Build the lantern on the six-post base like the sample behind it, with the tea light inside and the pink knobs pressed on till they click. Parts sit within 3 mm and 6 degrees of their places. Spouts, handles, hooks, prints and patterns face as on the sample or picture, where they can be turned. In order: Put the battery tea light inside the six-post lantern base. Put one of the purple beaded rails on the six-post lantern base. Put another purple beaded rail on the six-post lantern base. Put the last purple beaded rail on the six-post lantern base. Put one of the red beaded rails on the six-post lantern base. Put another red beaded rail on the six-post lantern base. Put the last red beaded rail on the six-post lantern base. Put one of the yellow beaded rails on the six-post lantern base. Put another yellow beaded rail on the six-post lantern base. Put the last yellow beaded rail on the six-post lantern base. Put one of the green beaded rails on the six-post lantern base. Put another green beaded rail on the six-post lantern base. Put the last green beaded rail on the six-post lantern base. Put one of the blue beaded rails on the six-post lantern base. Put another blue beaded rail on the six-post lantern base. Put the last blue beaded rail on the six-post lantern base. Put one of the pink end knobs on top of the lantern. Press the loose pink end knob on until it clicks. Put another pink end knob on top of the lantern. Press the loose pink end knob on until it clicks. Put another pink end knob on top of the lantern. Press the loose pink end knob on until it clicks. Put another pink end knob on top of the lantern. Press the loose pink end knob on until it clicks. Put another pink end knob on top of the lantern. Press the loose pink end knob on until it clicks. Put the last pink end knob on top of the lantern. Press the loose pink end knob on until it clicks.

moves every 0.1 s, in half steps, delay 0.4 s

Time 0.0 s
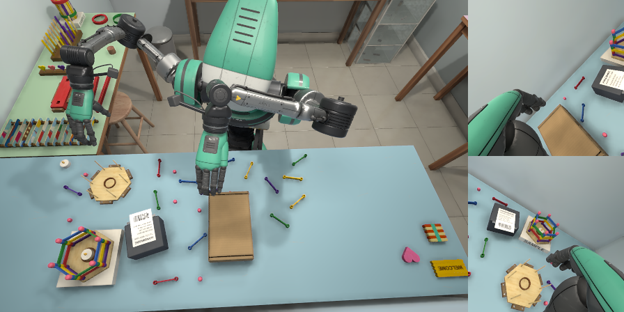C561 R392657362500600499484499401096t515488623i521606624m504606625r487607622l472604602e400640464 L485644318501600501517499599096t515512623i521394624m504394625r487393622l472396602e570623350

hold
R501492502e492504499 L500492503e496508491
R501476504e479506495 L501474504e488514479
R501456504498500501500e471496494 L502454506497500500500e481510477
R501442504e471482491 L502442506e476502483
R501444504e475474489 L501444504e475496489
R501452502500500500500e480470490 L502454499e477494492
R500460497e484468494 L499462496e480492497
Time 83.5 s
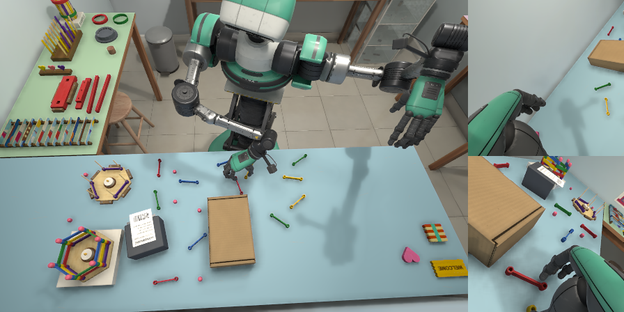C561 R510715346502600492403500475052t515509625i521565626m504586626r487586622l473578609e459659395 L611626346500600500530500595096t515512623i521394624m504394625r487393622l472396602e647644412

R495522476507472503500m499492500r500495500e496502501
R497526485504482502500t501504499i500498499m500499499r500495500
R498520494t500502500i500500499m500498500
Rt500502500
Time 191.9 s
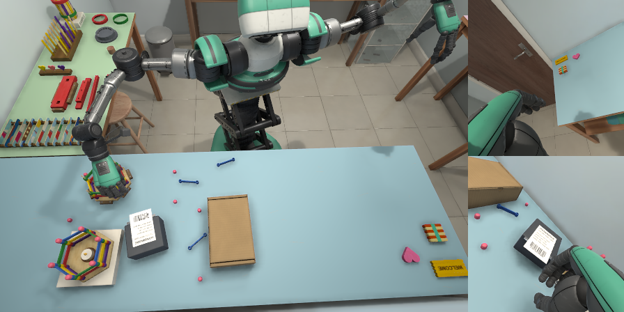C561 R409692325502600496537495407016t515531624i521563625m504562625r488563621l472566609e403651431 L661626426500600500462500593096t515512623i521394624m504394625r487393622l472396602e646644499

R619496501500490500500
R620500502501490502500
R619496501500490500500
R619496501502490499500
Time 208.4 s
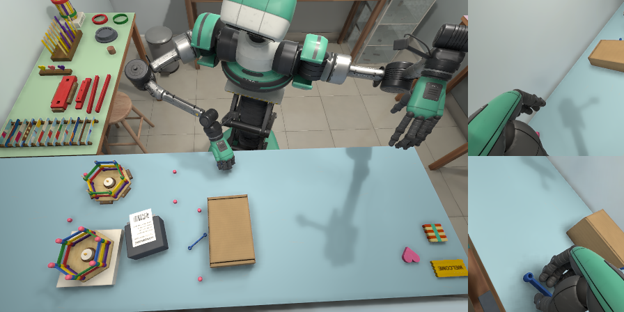C561 R496721366500600500552500414017t515531624i521563625m504562625r488563621l472565609e410663430 L612626345500600500531500595096t515512623i521394624m504394625r487393622l472396602e647644411

Rt502513497i500491497m500493498r501493498
Rt502514496i499491496m500493497r501494498
Rt502517494m500492496
Rt502519492m500492495
Ri500491496m500491495r500498500
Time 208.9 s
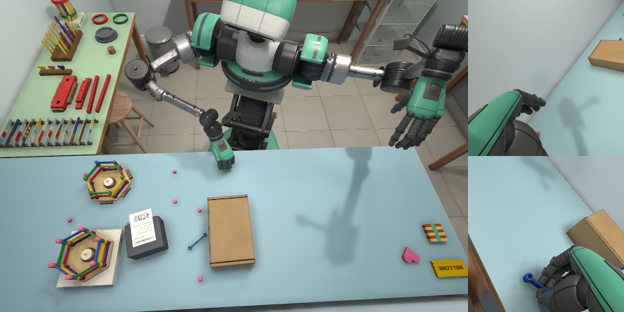C561 R496721366500600500552500414001t516540623i521556623m504557624r487559622l472565609e410663430 L612626345500600500531500595096t515512623i521394624m504394625r487393622l472396602e647644411

Rr500499500
Rm502492496
hold
hold
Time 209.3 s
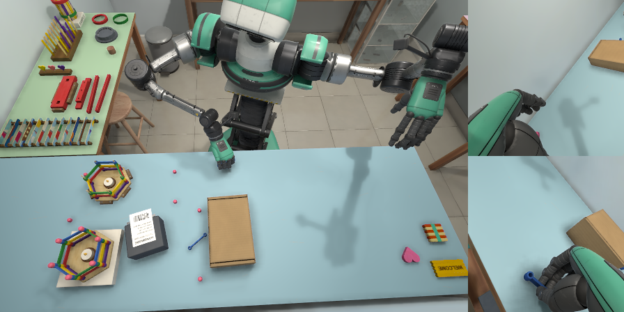C561 R496721366500600500552500414000t517542624i521556623m504554623r488553620l472565609e410663430 L612626345500600500531500595096t515512623i521394624m504394625r487393622l472396602e647644411

R482486506500498500500
R461472511500496500500
R428460517500496500500
R404460524500496500500e458462589
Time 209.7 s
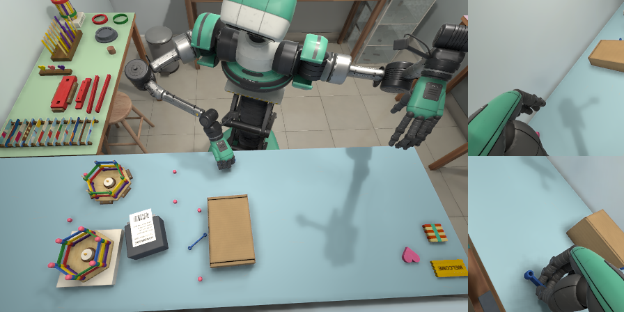C561 R496721366500600500552500414000t518542623i522556623m505554623r488552620l472565609e410663430 L612626345500600500531500595096t515512623i521394624m504394625r487393622l472396602e647644411

R392462531502494499500e460460605
R390464532503494500500
R390466535503494500500
R389470538503494500500
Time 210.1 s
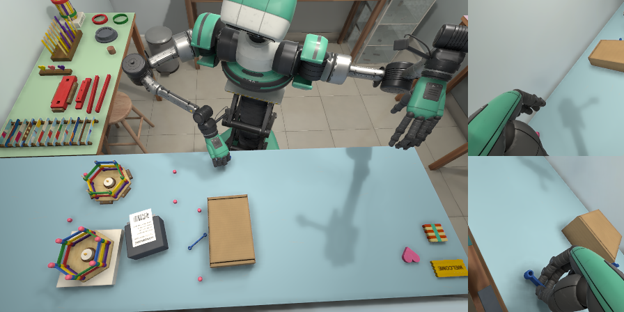C561 R489717368500600500554500416000t518542623i522557623m505554623r488552620l472565609e406660437 L612626345500600500531500595096t515512623i521394624m504394625r487393622l472396602e647644411

R389470541502494499500
R390472542503494500500
R389474545503494500500
R391476547503492500500
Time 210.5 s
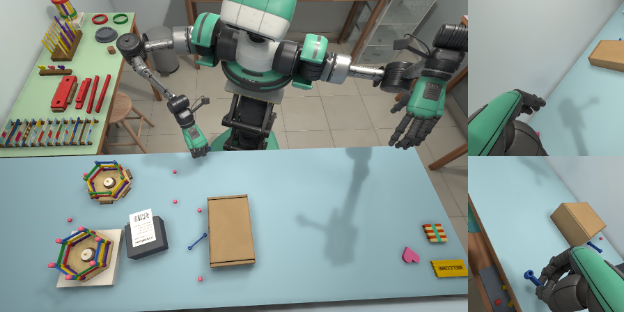C561 R467709374500600501557501418000t518542623i522557623m505554623r488552620l472565609e399653459 L612626345500600500531500595096t515512623i521394624m504394625r487393622l472396602e647644411

R392478548
R393476550501494502500
R392478553503494500500
R395478556503492500500e515500546
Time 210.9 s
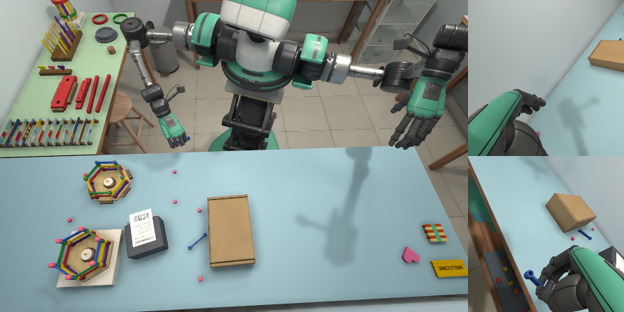C561 R445704383500600501560501420000t518542623i522557623m505554623r488552620l472565609e400650479 L612626345500600500531500595096t515512623i521394624m504394625r487393622l472396602e647644411

R396482557503494500500e516504540
R397482559501494502500e515504534
R398484564503494500500
R401484564503494500500
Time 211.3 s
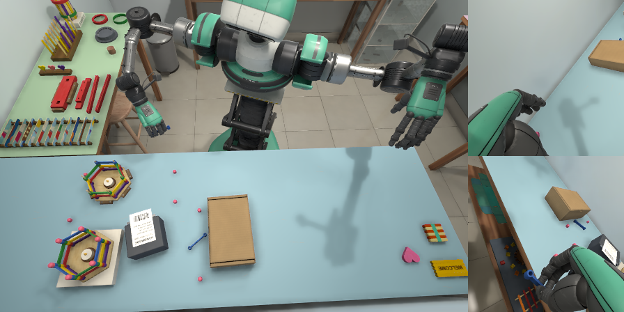C561 R423699393500600502563502422000t518542623i522557623m505554623r488552620l472565609e403648492 L612626345500600500531500595096t515512623i521394624m504394625r487393622l472396602e647644411

R409492563503494500500
R422496556501494502500
R443504541
R463508527
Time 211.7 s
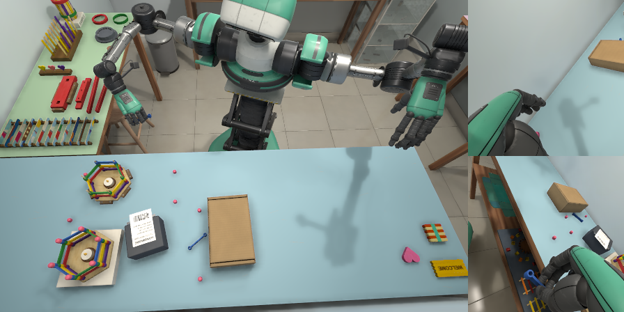C561 R402695405500600503566502425000t518542623i522557623m505554623r488552620l472565609e406648500 L612626345500600500531500595096t515512623i521394624m504394625r487393622l472396602e647643412

R482508513
R494502505
hold
hold
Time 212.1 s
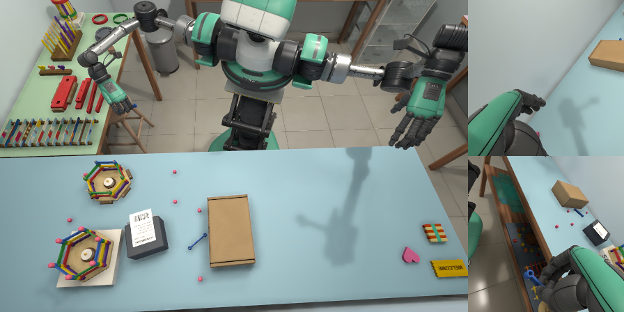C561 R386694416500600503569502428000t518542623i522557623m505554623r488552620l472565609e408648502 L612626345500600500531500595096t515512623i521394624m504394625r487393622l472396602e647644412

B501498503
B504493513
R500500500 B508486529
B513479545
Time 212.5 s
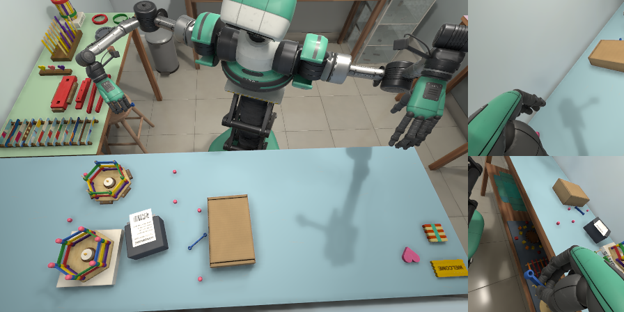C561 R384695418499600503569503428000t518542623i522557623m505554623r488552620l472565609e408648502 L612626345500600500531500595096t515512623i521394624m504394625r487393622l472396602e647644412

B517472557
R496502498502500499500 B521467567
B523464574
B524463578
